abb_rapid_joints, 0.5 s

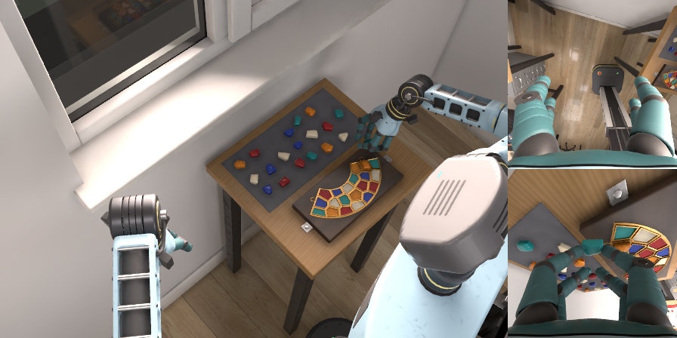R joints -50 60 31 105 -94 59 32, 342 -450 65, 27 30 -91, -74 67 0, 22, tips 18 -18 131, 19 20 131, -19 12 129, -19 -12 129. L joints 124 50 -105 101 -67 97 -41, 456 219 390, 0 0 -100, 0 -100 0, 112, tips 19 66 131, 19 -66 131, -19 -66 131, -19 66 131. Torso joints 795. Base. Camera 131 406 1366, 27 -41 -87, -81 -58 2
T_ROB_R: MoveAbsJ [-49.9,60.3,31.0,104.7,-93.9,59.4,32.2], vmax, fine, tool0;
T_ROB_R: g_MoveTo 21.9;
T_ROB_R: Set_thumb [18.3,-18.4,131.0];
T_ROB_R: Set_index [18.6,19.7,131.2];
T_ROB_R: Set_middle [-18.6,12.3,129.3];
T_ROB_R: Set_ring [-18.6,-12.4,129.4];
T_ROB_L: MoveAbsJ [123.6,50.2,-105.2,100.5,-67.2,97.2,-41.0], vmax, fine, tool0;
T_ROB_L: g_MoveTo 111.7;
T_ROB_L: Set_thumb [18.6,66.1,131.0];
T_ROB_L: Set_index [18.6,-66.1,131.0];
T_ROB_L: Set_middle [-18.6,-66.1,131.0];
T_ROB_L: Set_ring [-18.6,66.1,131.0];
Set_torso [794.6];
Set_base [0.0,0.0,0.0];

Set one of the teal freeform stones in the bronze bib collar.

T_ROB_R: MoveAbsJ [-51.2,43.7,34.2,115.8,-107.7,64.1,39.5], vmax, fine, tool0;
T_ROB_R: g_MoveTo 7.0;
T_ROB_R: Set_thumb [18.3,-14.9,129.5];
T_ROB_R: Set_index [18.6,13.3,129.4];
T_ROB_R: Set_middle [-18.6,12.0,129.2];
T_ROB_R: Set_ring [-18.6,-12.0,129.2];
T_ROB_L: MoveAbsJ [123.5,50.1,-105.2,100.3,-67.2,97.1,-41.1], vmax, fine, tool0;
Set_base [-0.1,0.1,0.0];
